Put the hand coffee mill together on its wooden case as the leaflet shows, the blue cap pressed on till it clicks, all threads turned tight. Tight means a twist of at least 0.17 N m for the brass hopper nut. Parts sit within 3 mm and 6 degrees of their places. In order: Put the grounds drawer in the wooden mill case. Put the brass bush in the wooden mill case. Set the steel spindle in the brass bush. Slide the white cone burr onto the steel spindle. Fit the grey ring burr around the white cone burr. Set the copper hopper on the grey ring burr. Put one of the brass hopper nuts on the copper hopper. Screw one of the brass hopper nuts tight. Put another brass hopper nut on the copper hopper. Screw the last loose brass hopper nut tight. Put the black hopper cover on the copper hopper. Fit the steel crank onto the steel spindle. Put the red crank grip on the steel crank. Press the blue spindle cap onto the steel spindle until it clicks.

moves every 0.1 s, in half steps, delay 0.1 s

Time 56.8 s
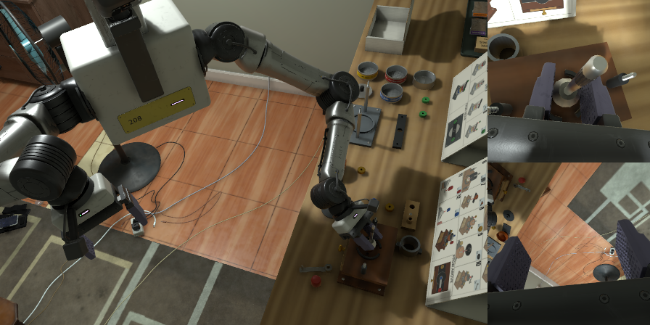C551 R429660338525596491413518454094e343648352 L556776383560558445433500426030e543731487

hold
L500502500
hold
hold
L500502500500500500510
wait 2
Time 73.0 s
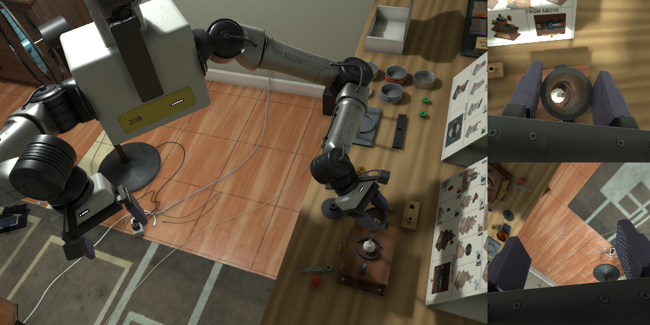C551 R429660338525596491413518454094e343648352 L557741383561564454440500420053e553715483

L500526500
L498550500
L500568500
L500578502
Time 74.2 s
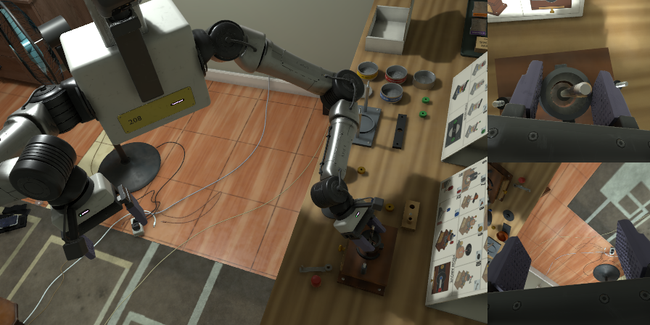C551 R429660338525596491413518454094e343648352 L557769383561564454440500420053e547726483

L502502502
L502504500
L500508500
L498508500
L500514500
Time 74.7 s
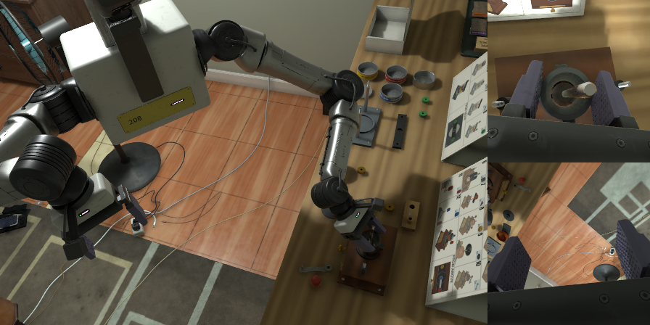C551 R429660338525596491413518454094e343648352 L557770383561564454440500420053e547726483

L500516500
L500516500
L500514500
L500514500
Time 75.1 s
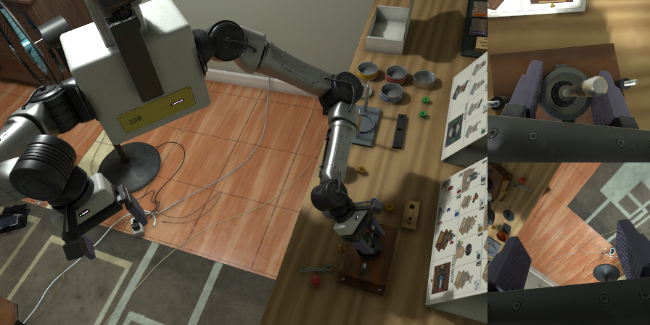C551 R429660338525596491413518454094e343648352 L557774383561564454440500420053e546728483

L500512500
hold
hold
L502502500500500500510
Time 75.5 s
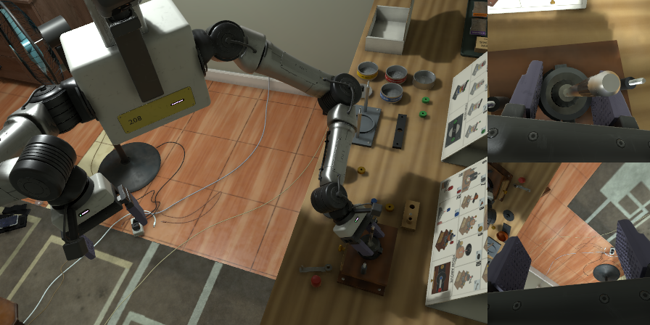C551 R429660338525596491413518454094e343648352 L557775383561564454440500420053e545728483

hold
hold
L500502500
hold
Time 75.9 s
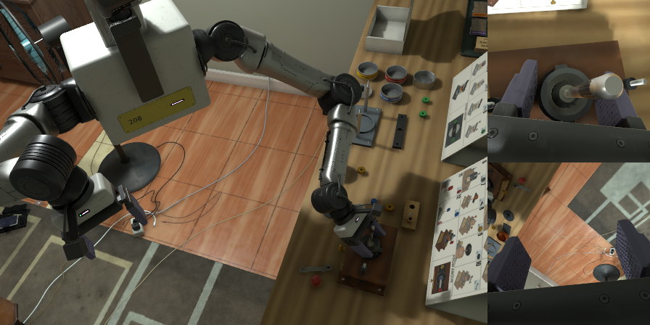C551 R429660338525596491413518454094e343648352 L557776383561564454440500420063e545728483

hold
hold
L493492507
L481482515
L469472527
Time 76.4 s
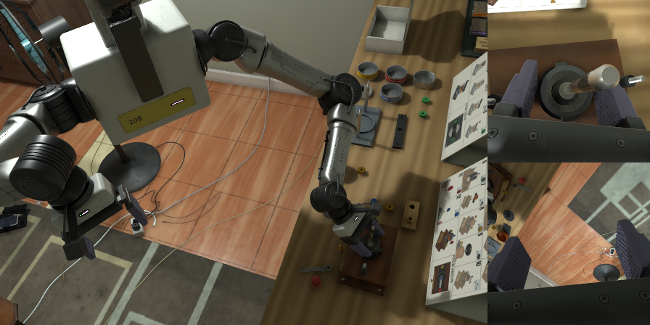C551 R429660338525596491413518454094e343648352 L555774385561564454440500420063e546728484

L459468536
L461472550
L468484568500498500531
L479502588
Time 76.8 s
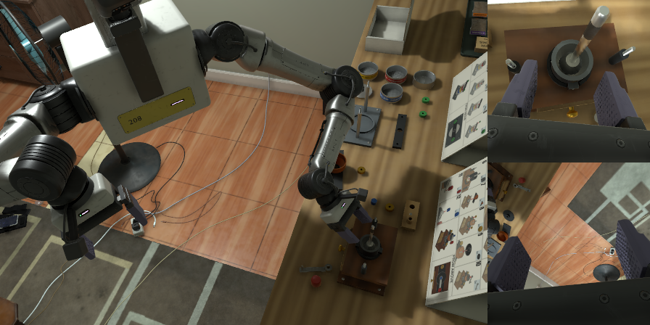C551 R429660338525596491413518454094e343648352 L547769395561564454440500420063e548725492

L487516599502496500500
L494524606
L494526606500496500500
L494526606
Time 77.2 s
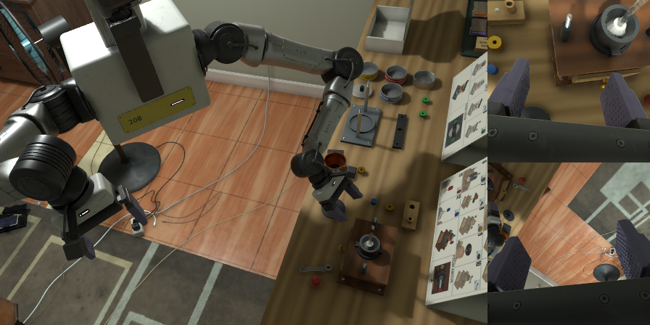C551 R429660338525596491413519454094e343648352 L545772416562564455442500419087e550718507

L494524606500496500500
L494524606
L494524606500496500500
L493524608500496500500
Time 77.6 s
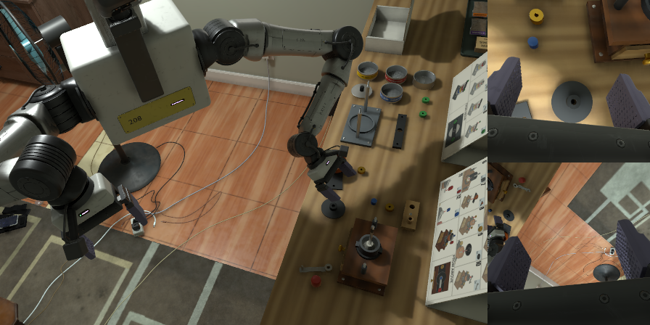C551 R429660338525596491413519454094e343648352 L544777438564564457444500417094e551708520

L494524606502496500500
L492524602502496500500
L493522596
L494520582500498500500
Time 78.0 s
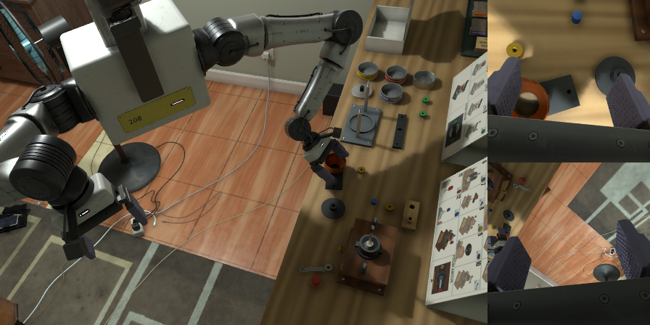C551 R429660338525596491413519454094e343648352 L542782460564564459446500416094e551699527

L497516564
L496510544
L499506526
L500504512
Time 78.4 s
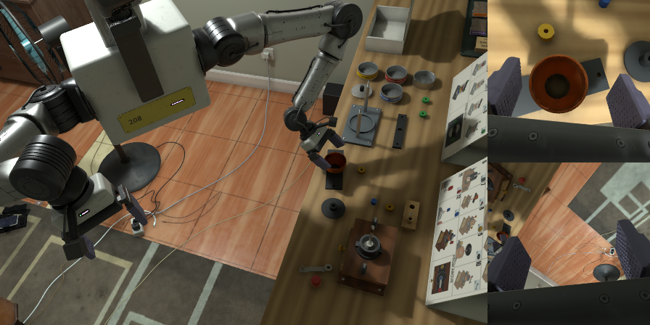C551 R429660338525596491413519454094e343648352 L541784470565564459446500416094e551695529

L499502504
hold
hold
L507512497500498500497
L511524496500498500493
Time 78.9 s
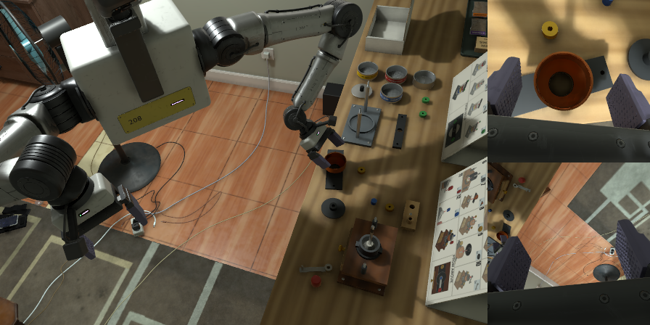C551 R429660338525596491413518454094e343648352 L541785470565564459446500416094e551696529

L513534494
L515534495
L511528494
L507518495
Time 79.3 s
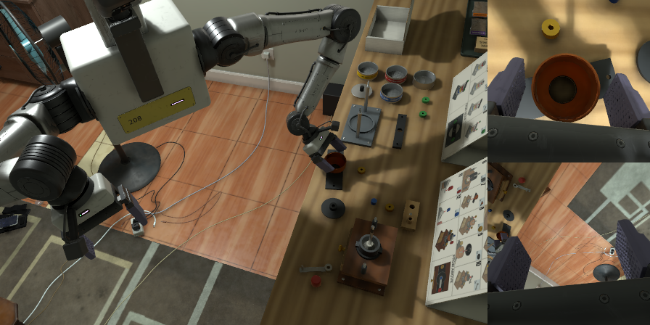C551 R429660338525596491413518454094e343648352 L544792469565564459447500415087e550701529

hold
hold
L500500500
L502502500500500500460
L500502500500500500460
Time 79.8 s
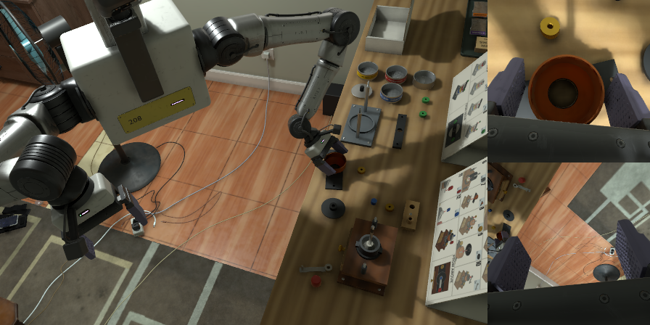C551 R429660338525596491413518454094e343648352 L545793469565564460447500415087e549702529

L500500500500500500460
hold
L500500500500500500460
L500500500500500500490
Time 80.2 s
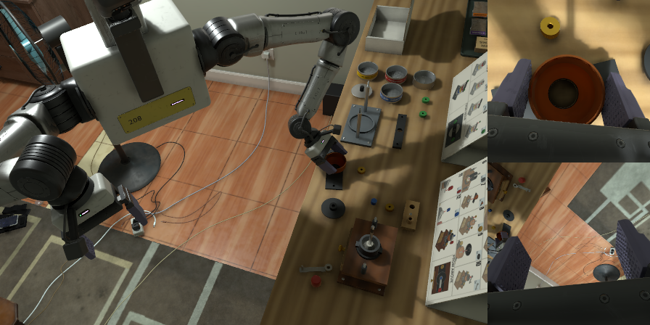C551 R429660338525596491413518454094e343648352 L545793469565564460447500415074e549702529

L500500500500500500490
L500500500500500500490
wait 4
L500486500
L501470496
L504450474500502500500
L509436451500504500500
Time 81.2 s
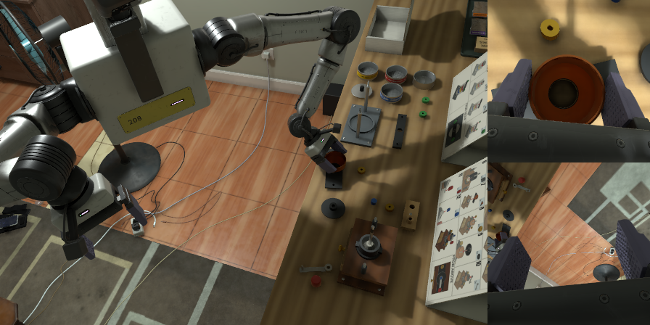C551 R429660338525596491413518454094e343648352 L545790468565565460447500415074e550698528

L510428431498504500500
L511426423498504500500
L510424419500506500500
L512424419500506500500
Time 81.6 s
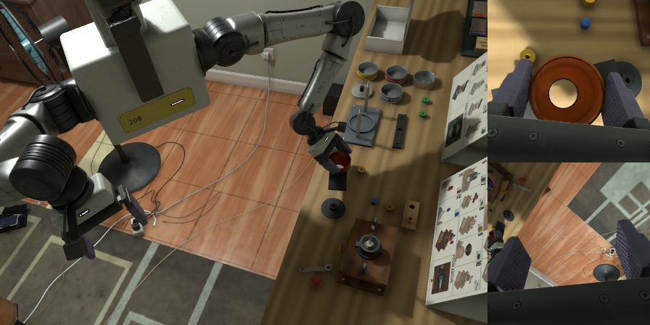C551 R429660338525596491413518454094e343648352 L547775454563565458445500417074e553693526

L512424419498506500500
L512426421498506498500
L510426420498508498500
L510424419498508500500
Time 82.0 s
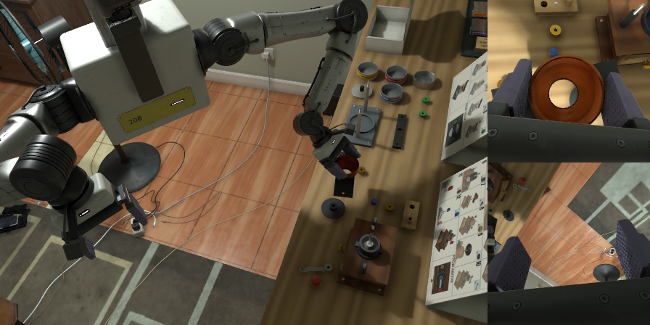C551 R429660338525596491413518454094e343648352 L549760438562564455441500419074e554693523

L510424419500508500500
L512426419500506500500e507522461
L513430415498506500500e508526453
L511434411498506500500
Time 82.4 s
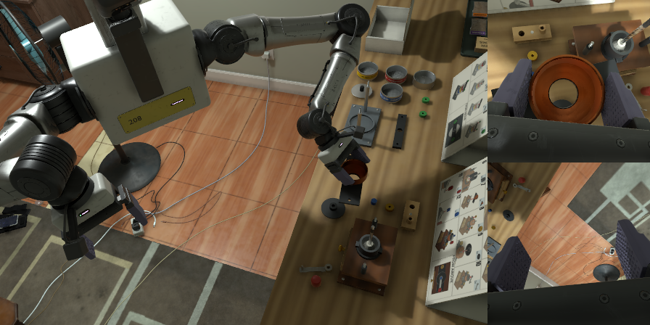C551 R429660338525596491413518454094e343648352 L551745421559565452437500422074e555697515

L512448407498506500500
L513462403498506500500
L513482401500506500500
L513496403500506498500
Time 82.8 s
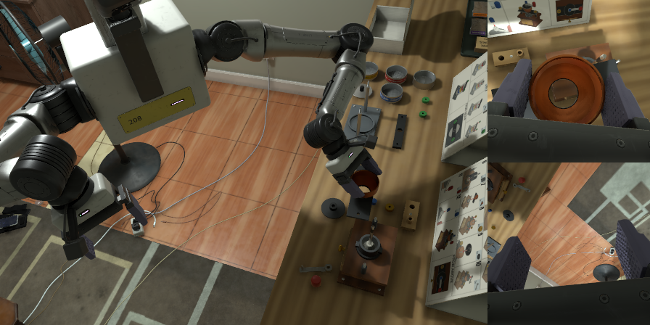C551 R429660338525596491413518454094e343648352 L554735401557565449433500425074e555707499

L510510419
L507516438498502500500
L505516460
L504510476
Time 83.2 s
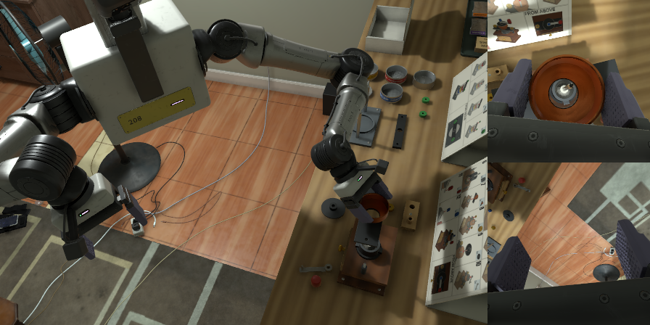C551 R429660338525596491413518454094e343648352 L556738385556564448432500427074e553714487

L504504490
L500500498
hold
hold
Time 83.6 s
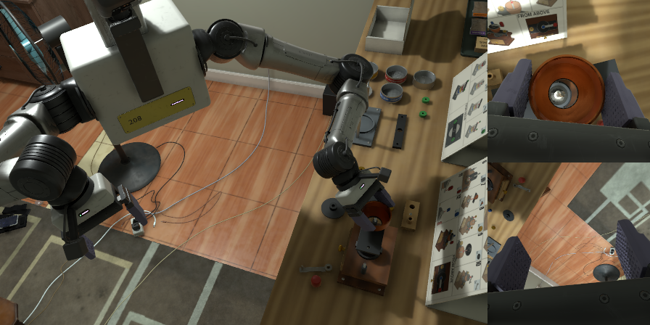C551 R429660338525596491413518454094e343648352 L557738383556564447432500427074e553715486

L500512500500502500500
L500530500
L500554500
L500568500
L500574500
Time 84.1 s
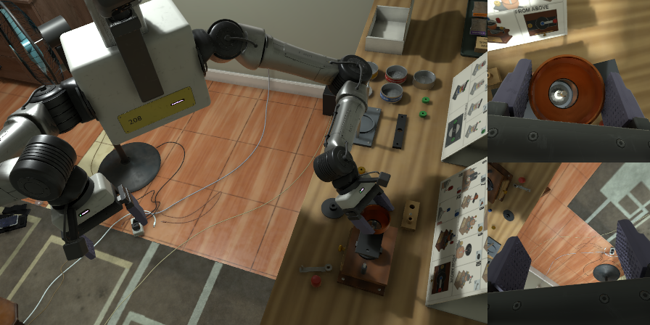C551 R429660338525596491413518454094e343648352 L557746383555564447431500428074e551718487

L500566502
L500546502
L500524500
hold
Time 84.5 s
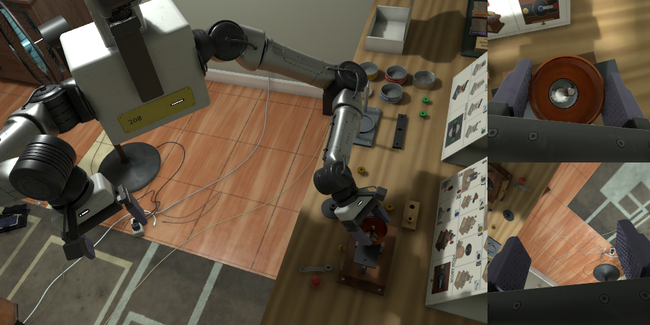C551 R429660338525596491413518454094e343648352 L557759383555564447431500428074e549722487

L500500500
hold
hold
L500500500
L500504500
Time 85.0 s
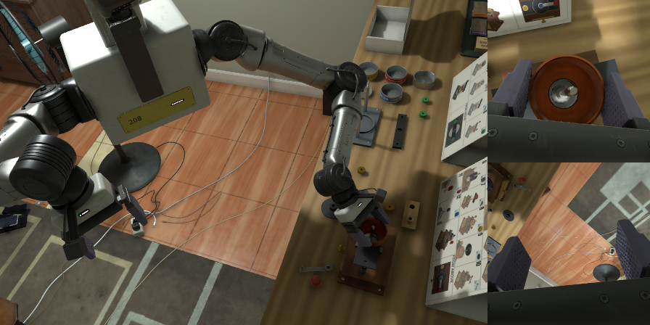C551 R429660338525596491413518454094e343648352 L557760383555564447431500428074e549722487

L500508500
L500510500
L500514500
L500520500
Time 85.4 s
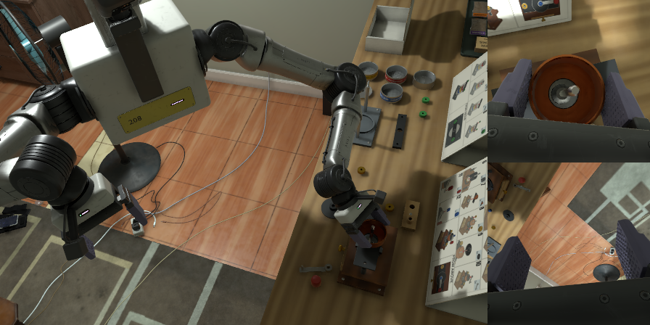C551 R429660338525596491413518454094e343648352 L557762383555564447431500428074e549723487

L500518500
L500514500
hold
hold
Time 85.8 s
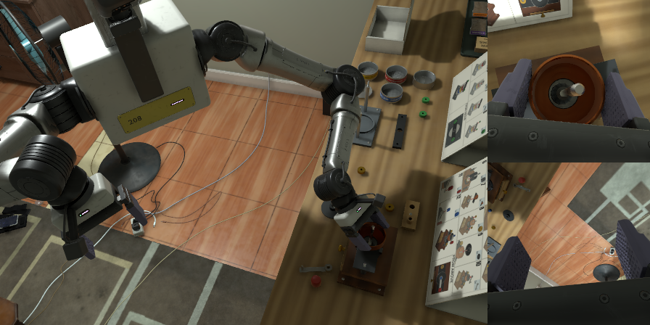C551 R429660338525596491413518454094e343648352 L556765383555564447431500428074e548724487

L502502500500500500510
hold
hold
hold
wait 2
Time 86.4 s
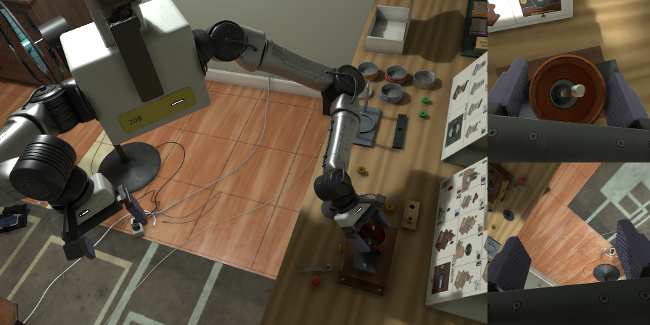C551 R429660338525596491413518454094e343648352 L557765383555564447431500428084e548724487

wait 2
L490492508
L480482519
L469470529
L465464541
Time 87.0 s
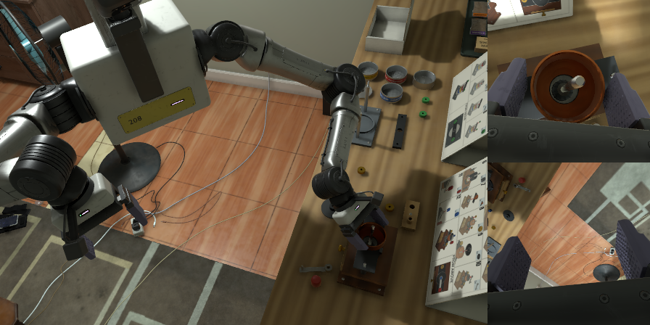C551 R429660338525596491413518454094e343648352 L554763386556564447431500428084e549723489

L470472556504494503500
L481492572507486507469
L499520585512476514500
L516542596517468521500
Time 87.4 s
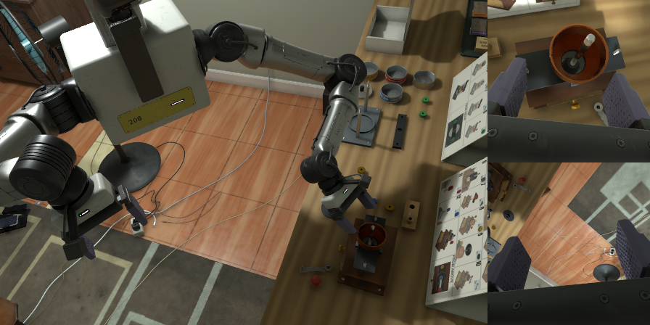C551 R429660338525596491413519454094e343648352 L549759398556567452436500424084e551719498

L525552600520460528500
L527554602519456532500
L525554602516454535500
L523556601514454537500
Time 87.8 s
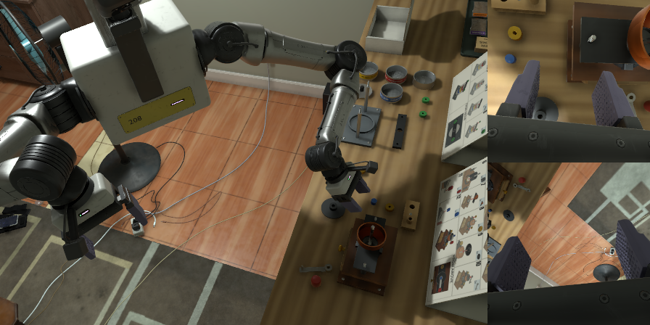C551 R429660338525596491413519454094e343648352 L553769419551583477460500408053e552714507

L523554599510452536500
L522552597508452538500
L522552597506454538500
L522552597502456537500
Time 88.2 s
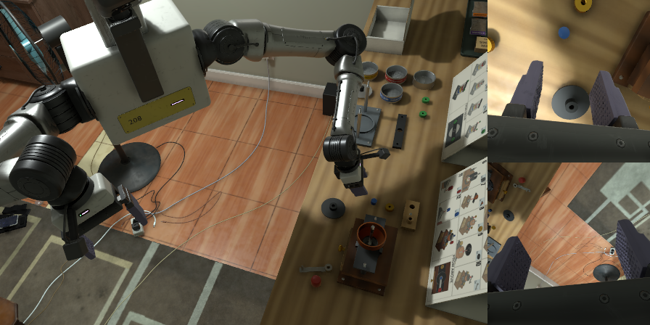C551 R429660338525596491413519454094e343648352 L558781439531595497493500400053e553705517

L520550593498458534500
L519546587496462532500
L516538574496470524500
L514530559495478517500
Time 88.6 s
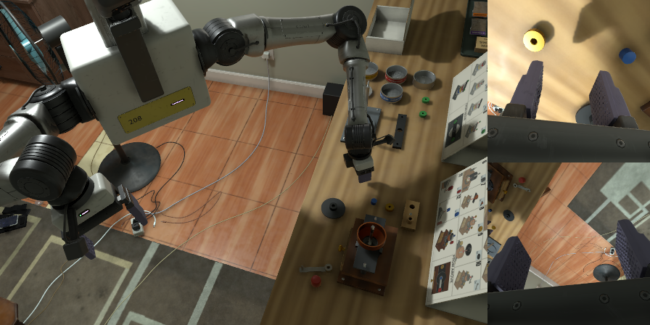C551 R429660338525596491413519454094e343648352 L562791458507600502522500402053e553696523

L509522540496486511500
L508514526499492506500
hold
hold
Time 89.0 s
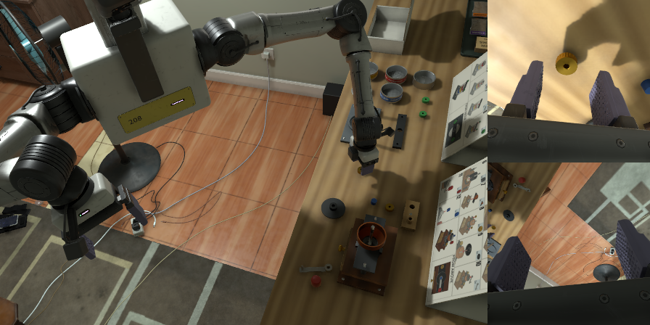C551 R429660338525596491413519454094e343648352 L564795466500600500531500405053e553693525

hold
L498510500500502500493
L498522500500500500485
L498532500500500502500
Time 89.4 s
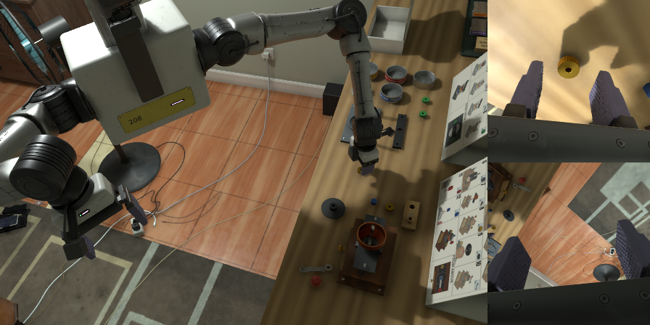C551 R429660338525596491413518454094e343648352 L564797466500600500531500405053e553695525

L498534500
L500528500
L500518500
L500508500
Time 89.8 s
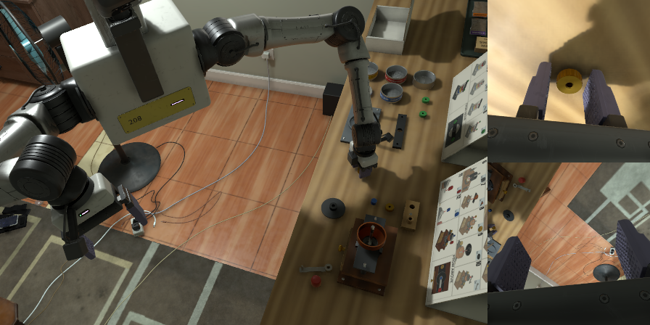C551 R429660338525596491413518454094e343648352 L563803466499600500531500405038e552700524

hold
hold
L500500500500500498462
hold
L500500500500500500500
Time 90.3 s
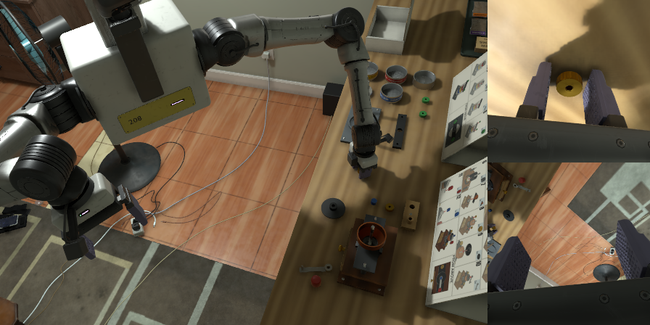C551 R429660338525596491413518454094e343648352 L563803466500600500531500405038e552700524

hold
hold
hold
hold
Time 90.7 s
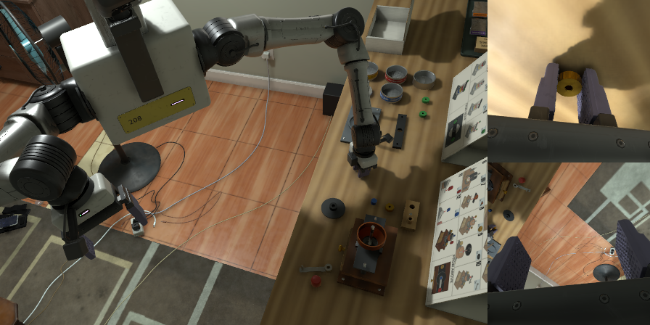C551 R429660338525596491413518454094e343648352 L563803466500600500531500405024e552700524

hold
L500484500
L497468495500496500500
L484452477500480500500
L467444456500462500500
L454438437500446500500
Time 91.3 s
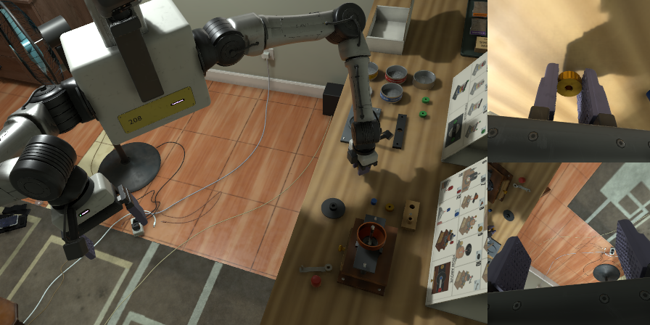C551 R429660338525596492413519454094e343648352 L561796463500600500539500408024e553696524

L447434430500436502500
L447436430500428502500
L447436430500424500500
L447436430500420500500
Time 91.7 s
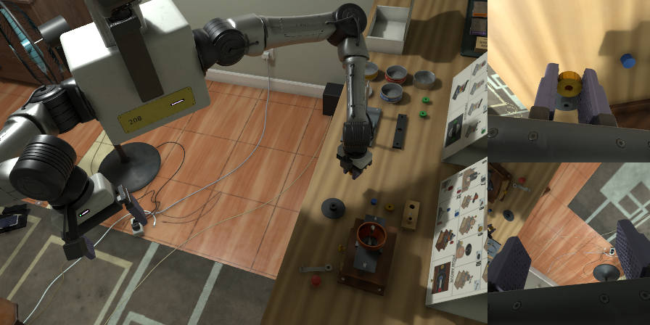C551 R429660338525596491413518454094e343648352 L549781447500600500581500442024e553700521

L447436430500416502500
L449436430500412502500
L452438429500412500500
L457440421500412500500
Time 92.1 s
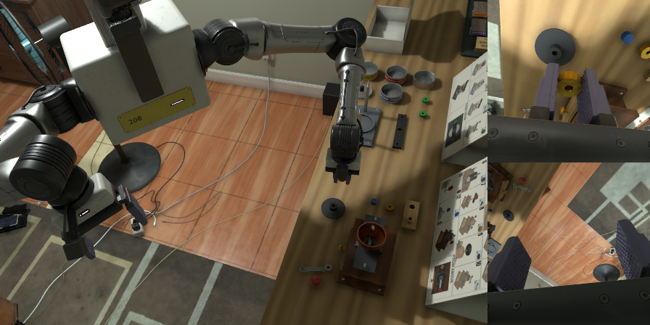C551 R429660338525596491413518454094e343648352 L540769434500600500600500491024e552710512

L466446415500410500500
L480454407500408500500
L491464401500408500500
L506474397500410500500e486526394
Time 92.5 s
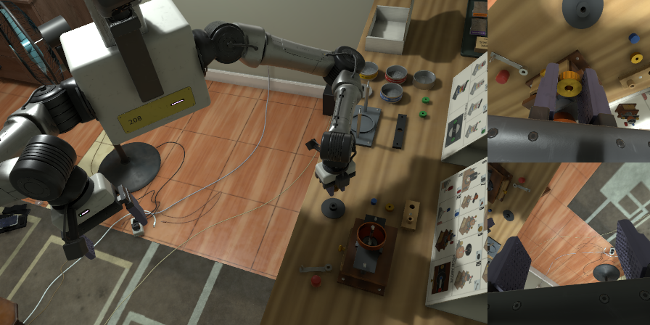C551 R429660338525596491413518454094e343648352 L534758416500600500585500553024e548724493

L518484396500412500500e497494400
L532492398498414500500e492492405
L536498399498416500500e478506405
L536502399498418500500
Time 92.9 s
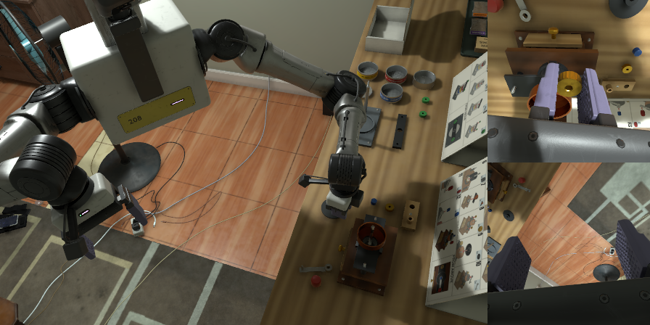C551 R429660338525596491413518454094e343648352 L539755395500600500537500593024e546724472

L538504399500422500500
L539512403500430498500
L536522411498438498500
L526536431498450498500
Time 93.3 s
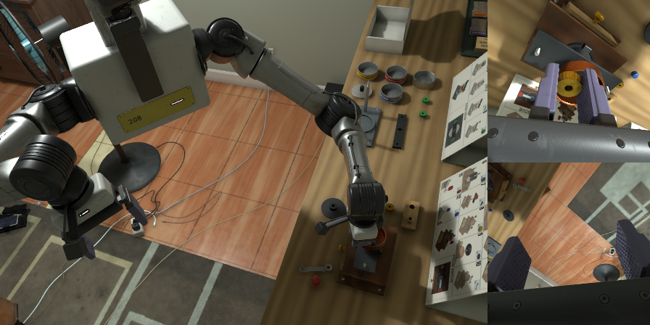C551 R429660338525596491413518454094e343648352 L546756374499600501484499599024e538724452

L518544456498462498500
L512540480498474498500
L507528495498484500500
L502516500
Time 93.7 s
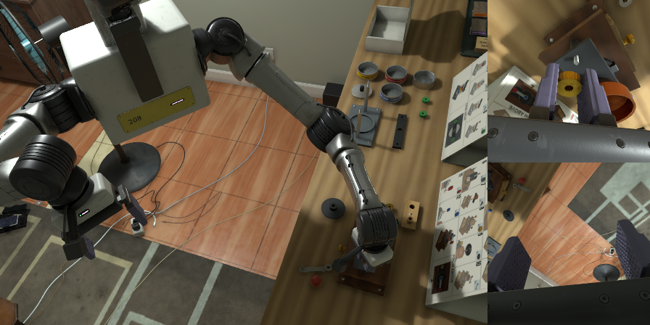C551 R429660338525596491413518454094e343648352 L549764366500600500460500592024e534725445

hold
hold
hold
hold
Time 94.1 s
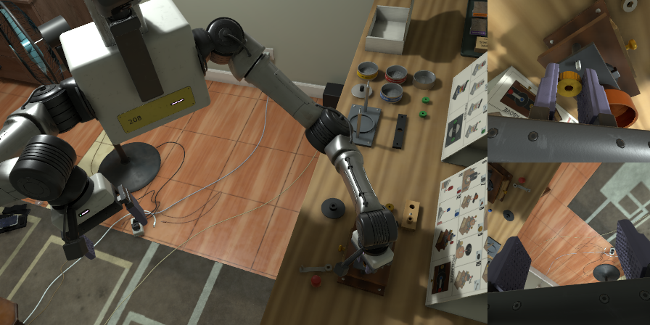C551 R429660338525596491413518454094e343648352 L549765366500600500459500591024e533725446

hold
L496502510
L493506517
L493512517
L497516508
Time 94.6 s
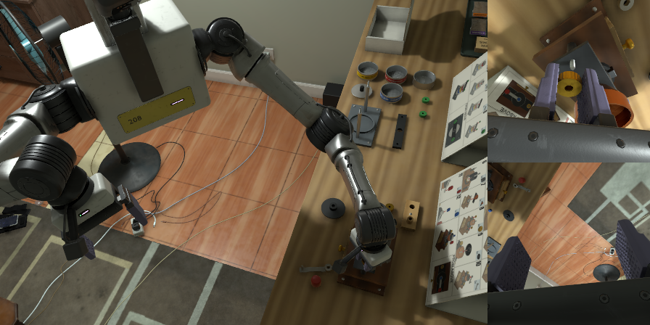C551 R429660338525596492413519454094e343648352 L548766368500600500459500591024e534727448

L500516500
L500512498
L500508500
hold
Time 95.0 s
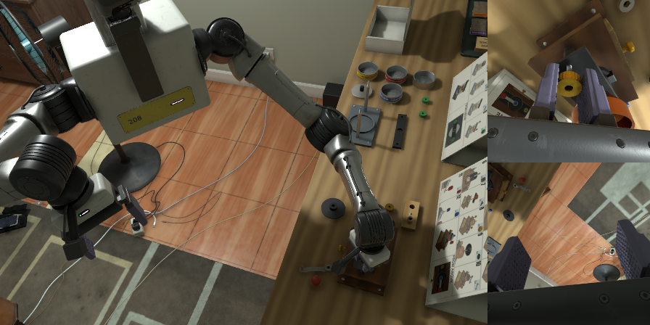C551 R429660338525596491413518454094e343648352 L548769368500600500459500591024e533728449

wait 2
L500502500
L500506500
L500510500
L500512500
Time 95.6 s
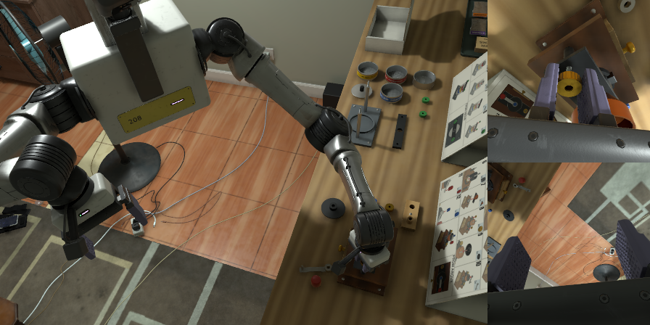C551 R429660338525596491413518454094e343648352 L548770368500600500459500591024e533728449

L500512500
L500510500
L500506500
hold
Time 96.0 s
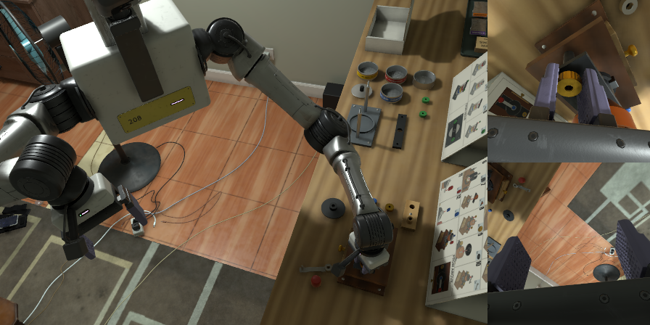C551 R429660338525596491413518454094e343648352 L548772368500600500459500591024e532729448

hold
L502504500500544498500
L502504500500590498500e518482503
L500504500500614500500
L500504500500616500500
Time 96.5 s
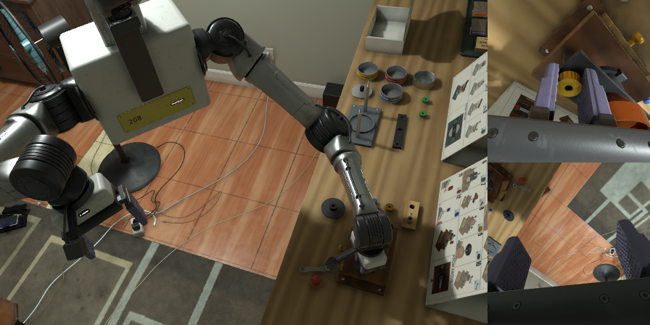C551 R429660338525596491413518454094e343648352 L548772368500600500497500600024e535726449

L500504500500616500500
L500504500500616500500
L500504500500614500500
L500504500500616500500
